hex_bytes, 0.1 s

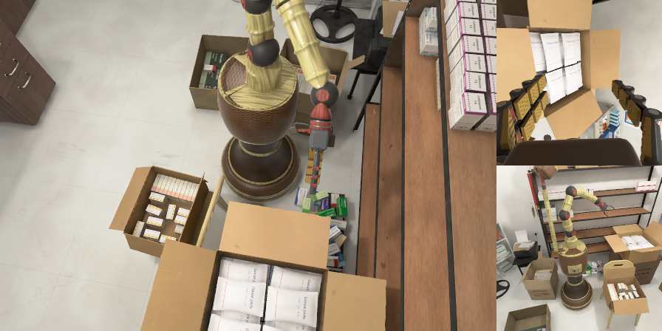R 150 1051 402, -11 62 -77, -12 -78 -61, 97. Base. Camera 2323, -5 91 41, 100 5 0

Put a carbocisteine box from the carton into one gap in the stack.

73485E89381D7DA93A43F800800800
